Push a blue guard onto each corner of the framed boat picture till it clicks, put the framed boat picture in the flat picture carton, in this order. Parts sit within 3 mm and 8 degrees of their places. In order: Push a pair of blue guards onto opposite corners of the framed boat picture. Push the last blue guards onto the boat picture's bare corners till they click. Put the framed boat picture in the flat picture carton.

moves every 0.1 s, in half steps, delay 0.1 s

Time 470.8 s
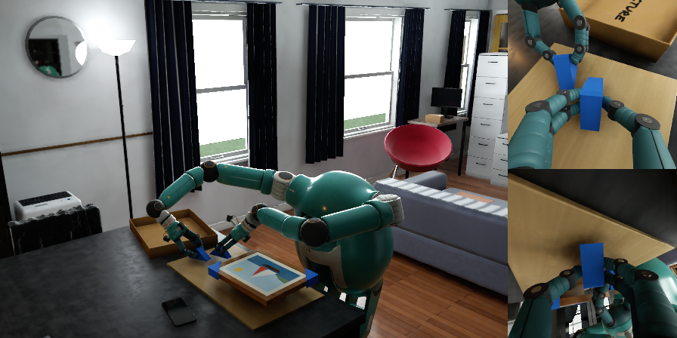C516 R438701677567573487534486593023t500479645i512519646m488519646e447637736 L463699679435573519544516588023t500520645i512480646m488480646e544653607

R520454503478492498500 L512418463523492500500
R527458505471492498500 L517418444530490499500
R534466506467490498500 L522426429533488498500
R542474510465490498500 L525438415535486495500
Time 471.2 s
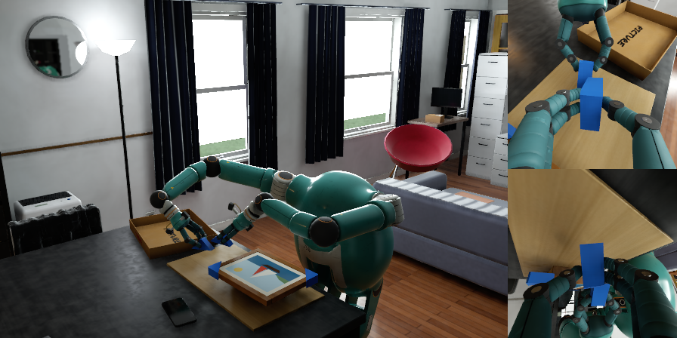C516 R442692677569569478528503596023t500479645i512519646m488519646e449634744 L467682670433569528538500593023t500520645i512480646m488480646e550648597

R544480509464490501500 L529448408535488495500
R546484508464492501500 L531458401533490496500
R550488507465492503500 L532468398533490496500
R550492509465492503500 L533476395534490493500
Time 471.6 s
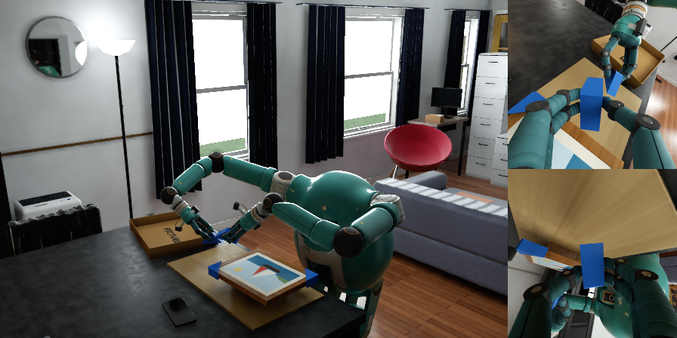C516 R451688679570563467522525594023t500479645i512519646m488519646e453632756 L472672653432563537530478593023t500520645i512480646m488480646e566651582

R550494509465492503500 L535482395536490493500
R550496507465494505500 L535488395533490492500
R550498507466494507500 L534494393533492492500
R550500507466496507500 L534498393535492491500
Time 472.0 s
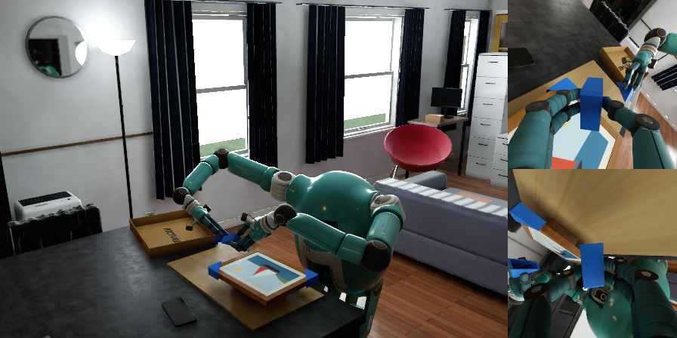C516 R463686680571553454516552584023t500479645i512519646m488519646e459631766 L481667628432555549521451585023t500519645i512480646m488480646e585657572

R550502507466496507500 L534504393534494489500
R551502504465496509500 L535508395534494489500
R551504504465496509500 L535512395534494489500
R551508504465498509500 L537518394534494487500
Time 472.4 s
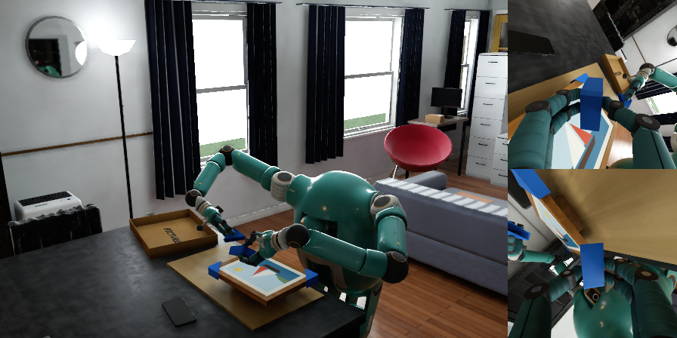C516 R474686681569544443510573568023t500479645i512519646m488519646e464629774 L489668605433546558512429570023t500519645i512480646m488480646e597665570

R550510502466498511500 L535524397533496485500
R549512500466500511500 L535532401533498485500
R549516499466500511500e513506517 L534542404533498485500
R546520497466500513500 L533552412531498486500
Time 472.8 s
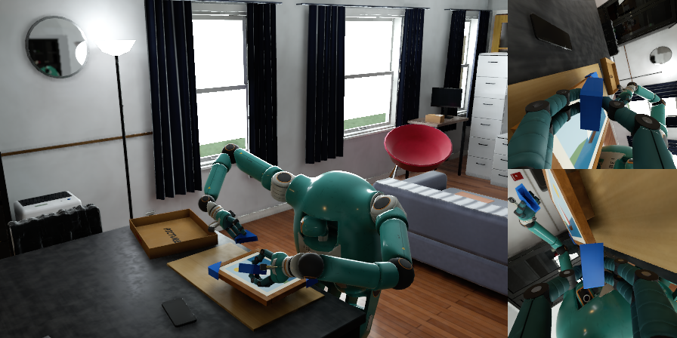C516 R484688682567535434504587550023t500479645i512519646m488519646e469628779 L496672586435538566504415552023t500519645i512480646m488480646e602671570

R543522494467500515500 L532560421530498484500
R535524491471502513500 L526564439528500485500
R527526487475502512500 L520570456527500486500
R519524488478502510500 L513566473521500488500
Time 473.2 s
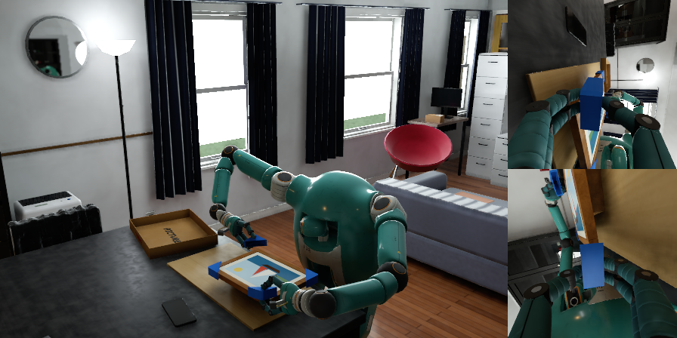C516 R494693680563523426495596526023t500479645i512519646m488519646e468630779 L503686568438527574493405529023t500519645i512480646m488480646e598675571

R511522489482502509500 L510556486515500490500
R508516493488502507500 L506540493510500494500
R503510497493502505500 L503524497507500495500
R502504499 L500510500
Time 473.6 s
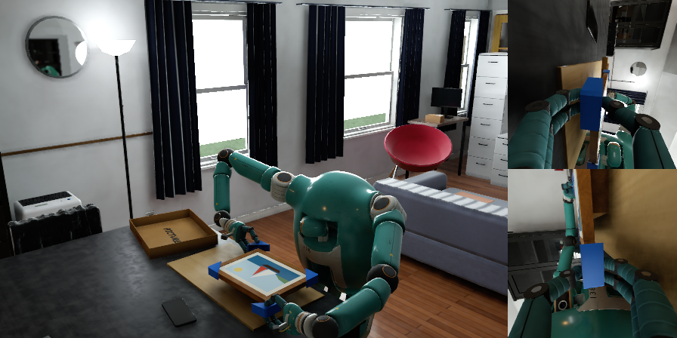C516 R496697678561518423490598515023t500479645i512519646m488519646e464632775 L505696565440522577487402518023t500519645i512480646m488480646e592678574

R500502500498500501500
L500500500
hold
hold
R499498498 L500500500501500502500
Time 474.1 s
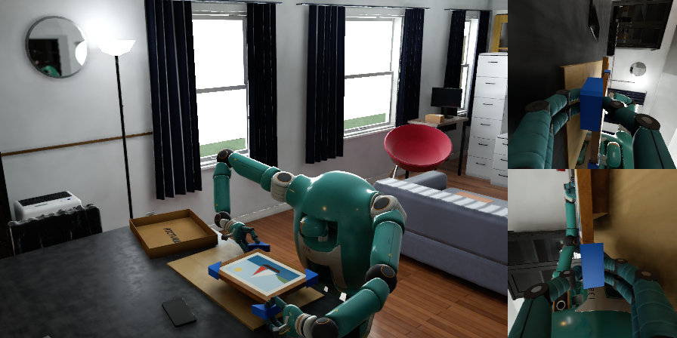C516 R496697678561517422489599514023t500479645i512519646m488519646e463632774 L505697565440522577487402517023t500519645i512480646m488480646e591678574

L500498500503500501500
R499500496 L501498502505500502500
R500502496 L501496502507500506500t500478491m500519493
R500502494 L501498504508500505500
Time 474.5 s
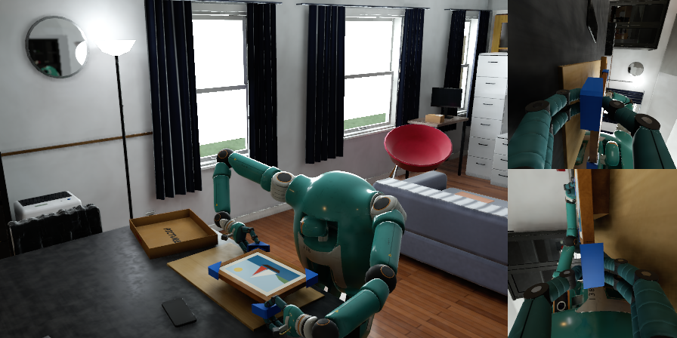C516 R496697677561517422489599514023t500479645i512519646m488519646e463632774 L505696565440519578488402515023t500519645i512480646m488480646e591678574

R499502492 L502496506508500505500
R498502490 L502498510507502506500
R499500487 L502498512
R498500484 L502498516503500501500
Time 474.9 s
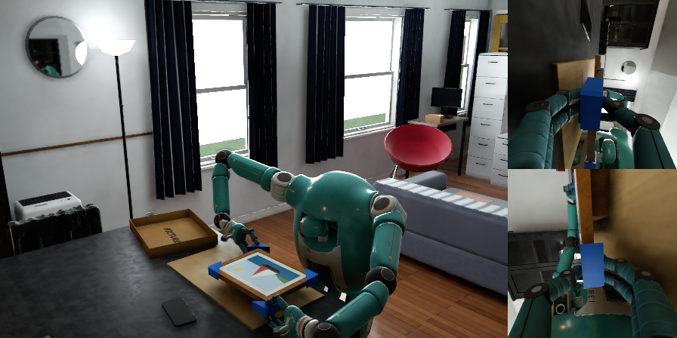C516 R496698675561517422489599514023t500479645i512519646m488519646e462633772 L506696567440512579493401510023t500520645i512480646m488480646e591681575

R498500479 L501498519
R500500477 L502502523
R498500473 L501500525
R497500471498500501500 L503500529
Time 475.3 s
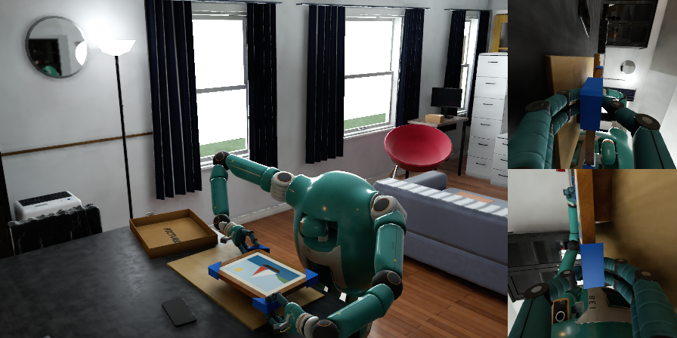C516 R496697671561517422489599514023t500479645i512519646m488519646e459634769 L506696571440512579493401509023t500520645i512480646m488480646e596684575

R497500471 L503500529
R498500473500500500500 L502500527e525506499
R499498475 L501500525
R498498479 L502500521
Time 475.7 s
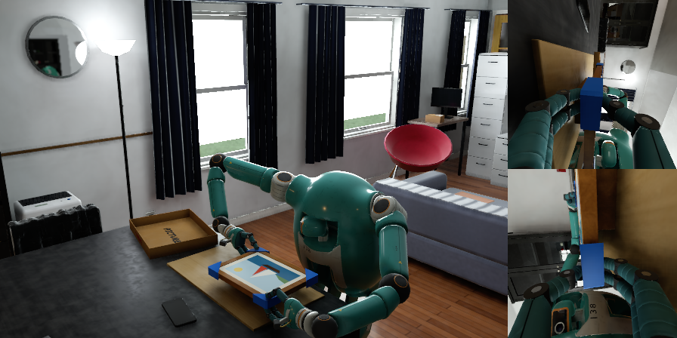C516 R495698665561517423489599513023t500479645i512519646m488519646e456635764 L506696577439512579493401509023t500519645i512480646m488480646e602687575

R498500479 L501500525
R500500478 L497500527
R500500478 L495500527t500477490i500518494m500518494
R500500478 L494502528
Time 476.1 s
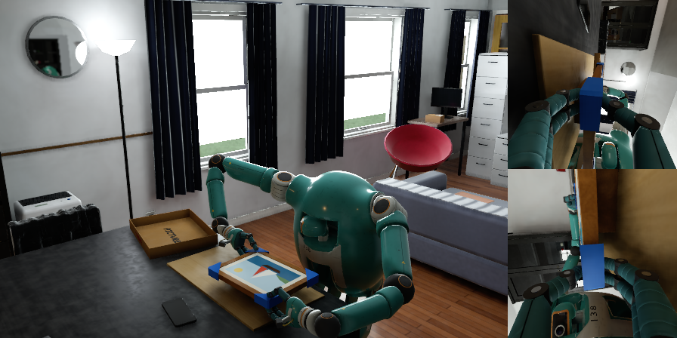C516 R495697664561517423490599513022t500479645i512519646m488519645e455636762 L507695577438512577492401509022t500519645i512480646m488480646e605687575

hold
L492502529501506502500
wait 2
R502500489 L491502523
R503500497 L490502514
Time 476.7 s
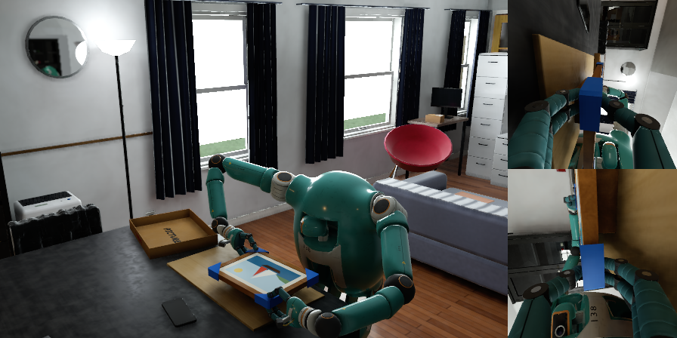C516 R495697663561517423490599513023t500479645i512519646m488519645e455636762 L508695577438512577493401510022t500519644i512479646m488479646e605687575

R503500503 L491502505
R504500509 L493500498
R504500509 L495500498
hold
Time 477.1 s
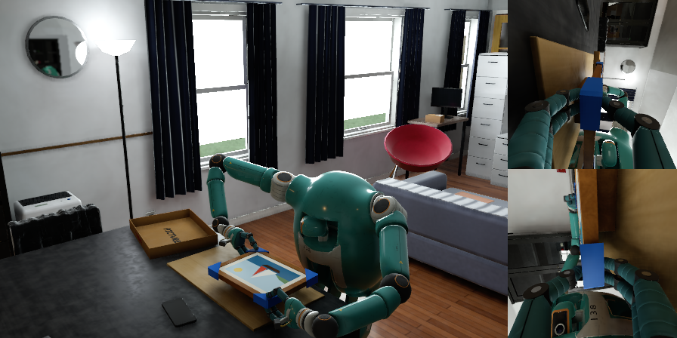C516 R495697665561517422489599513023t500479645i512519646m488519646e456635763 L506696577440511579493401509023t500519645i512479646m488480646e603686575

L500500496
hold
Rt500519492i500486495m500485495 Lt500481492i500514495m500515495
Rt500507498i500495499m500494499 Lt500493498i500506499m500506499
Rt500499500i500501500m500501500 Lt500501500i500499500m500499500
Rt500498500i500502500m500502500 Lt500502500i500498500m500498500
Rt500497500i500503500m500503500 Lt500502500i500497500m500497500
Rt500497500i500504500m500504500 Lt500503500i500496500m500496500
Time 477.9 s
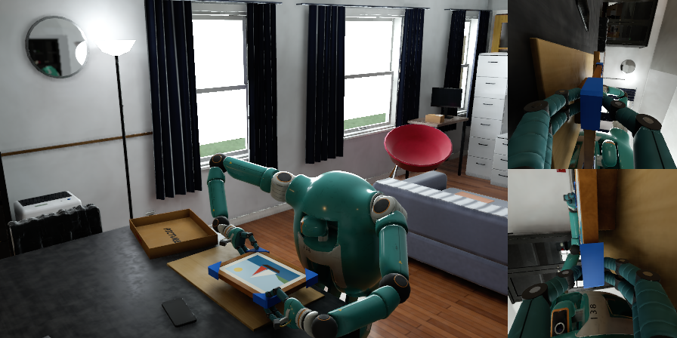C516 R495697665561517422489599513028t500477645i512522646m488522646e456635764 L506696577440511579493401509028t500522646i512477647m488478647e602686575

R500500500t500496500i500505500m500505500 Lt500506500i500495500m500495500
Li500497500
Rt500498500
hold
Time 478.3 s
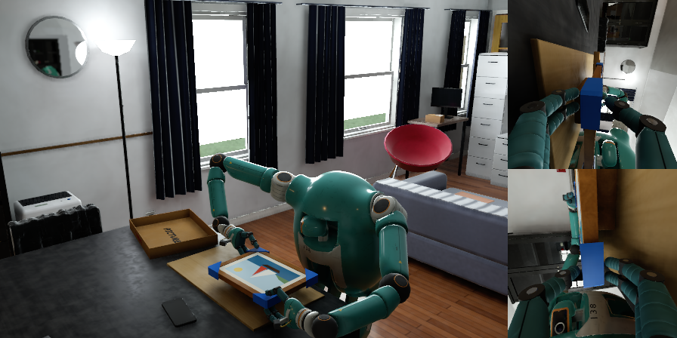C516 R495697665561517422489599513036t500473645i512526646m488526646e456635764 L506696577440511579493401509038t500528646i512473647m488473647e602686575

Rt500499500m500501500
hold
R499500498
L501500502
hold
R494500507 L506500493
R489500515 L511500485
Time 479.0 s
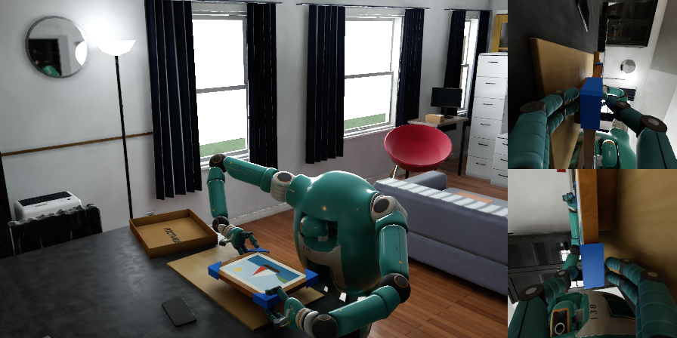C516 R495697665561517422489599513038t500472645i512527646m488527646e456635764 L506696577440511579493401509039t500528646i512473647m488472647e602686575

R481500524 L519500478499500498500
R475498529503500501500 L525498471497500499500
R474492527507500506500 L526492473492498497500
R477486519510498509500t500496500i500504500m500504500 L524488484488498492500t500503500i500497500m500498500
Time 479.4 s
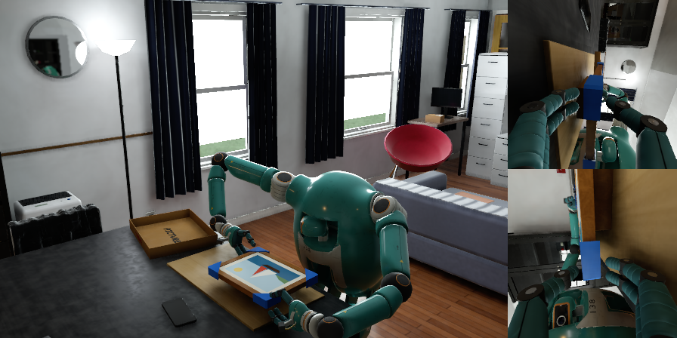C516 R491697670561518423489598514038t500472645i512527646m488527646e458634768 L510695572440512579493401510039t500528646i512473647m488472647e603685574

R483480506516498513500t500488500i500512500m500512500 L519484499482498487500t500511500i500488500m500489500
R488476492521498516500t500480500i500520500m500520500 L515482511477496485500t500519500i500481500m500481500
R491474482524500519500t500475500i500525500m500525500 L512480521475496484500t500525500i500475500m500475500
R491478476524500519500t500475500i500525500m500524500 L511484528474496482500t500528500i500474500m500474500
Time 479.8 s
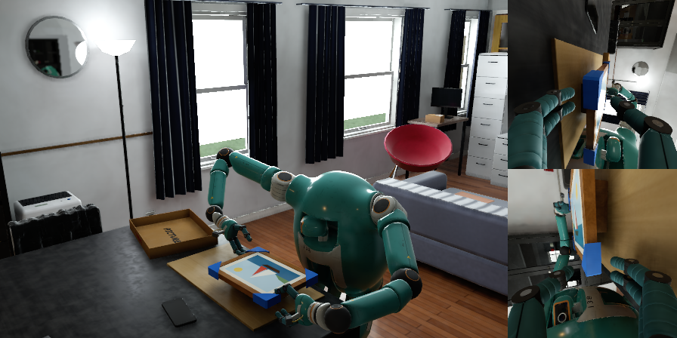C516 R487694671559531426480595524060t500461646i512537647m488538647e464631774 L514692571439527575484404522058t500538646i512463647m488463647e611680571

R491482471524500519500t500479500i500522500m500522500 L508484531474496482500t500522500i500480500m500477499
R492484469524500519500 L506486532474496482500i500485499
R494484468524500519500 L506486532474496482500t500506499
R493486466524500519500t500497500 L506486532475496484500
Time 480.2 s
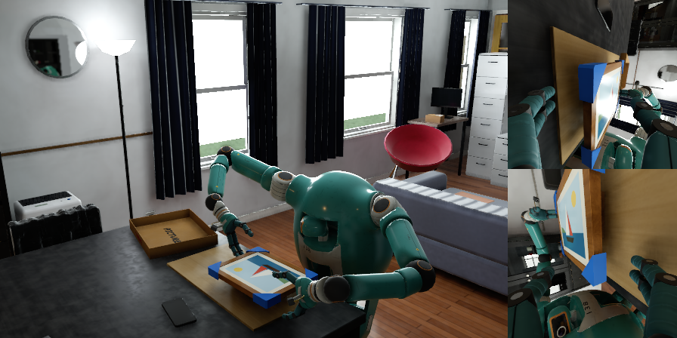C516 R485690666554552434466585540115t500433646i512565647m488566647e463629772 L516690578442549565471413539115t500567646i512436647m488434647e618672569

R493488466524498519500 L506488532475498484500
R493490466524498519500t500499500 L504488533474498482500
R493490466522500519500e475484445 L502486533474496482500
R495490465522500519500e476478438 L503488535476496481500
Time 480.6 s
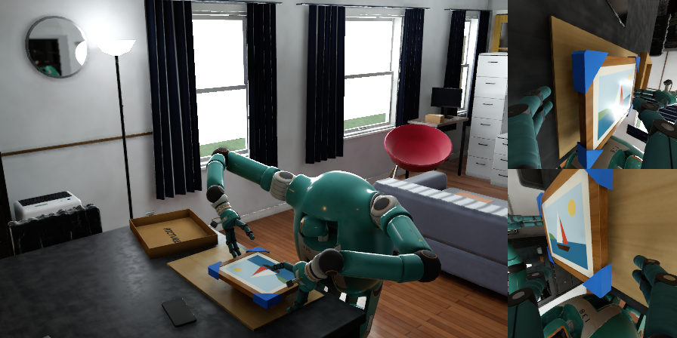C516 R484687658546570445454572553120t500430646i512567647m488568647e457629763 L518688585449568553459427554119t500569645i512432647m488432647e620662567

R495490465524500519500 L505490535476498481500
R496492467524500519500 L505492535474498482500
R495490465522500519500 L502488533474496482500
R497492465524500519500 L503490535474496482500e467456502
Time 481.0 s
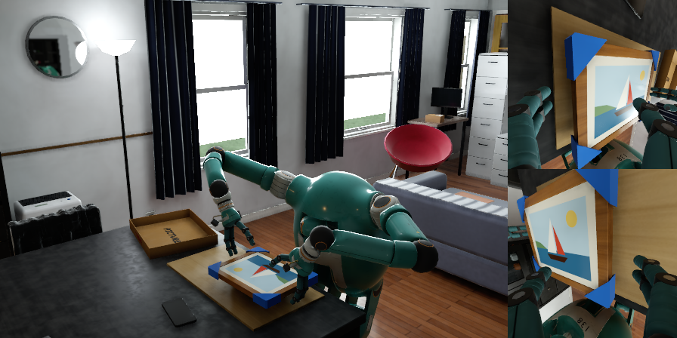C516 R483686651535584458445554563120t500430646i512567647m488568647e453624749 L519686592458583537449445565120t500569645i512432647m488432647e617654566

R497492463524500519500 L503490535474498482500
R497492465522498519500 L503490535476498483500
R499496468521498516500 L503496531478496483500
R498494473518498514500 L502494527480498486500
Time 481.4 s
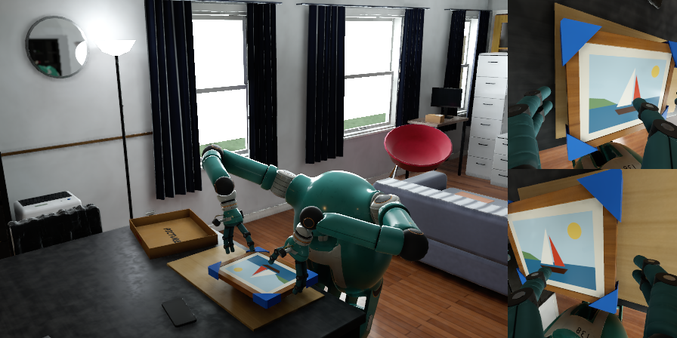C516 R482684645524593472439537570120t500430646i512567647m488568647e452618731 L520685598467592521441463572120t500569645i512432647m488432647e608646567

R498496479512500510500 L502494521486498490500
R499498487509500507500 L501496515491498493500
hold
hold
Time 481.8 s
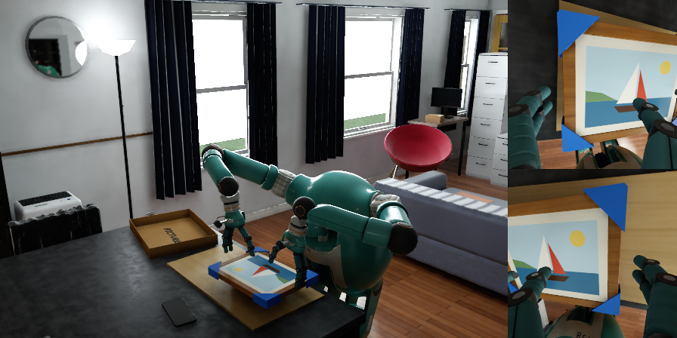C516 R481684640515598485435521573120t500430646i512567647m488568647e453615720 L520684603476597508437479574120t500569645i512432647m488432647e601641568

hold
hold
R501500497 L502500499
R505500496 L506500498 B500499499
R508500493 L509500495 B500497498
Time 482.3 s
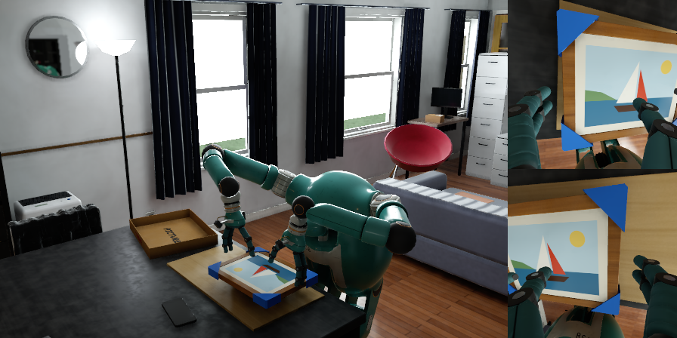C516 R481684640514598485435521573120t500430646i512567647m488568647e453615719 L520684603477597507437479574120t500569645i512432647m488432647e601641568

R510500492500498500500 L510500494 B501496496
R511500489 L514500492500498500500 B501495495
R515500484500496500500 L518500487 B501493494
R520500480 L524500484500496500500 B502492493
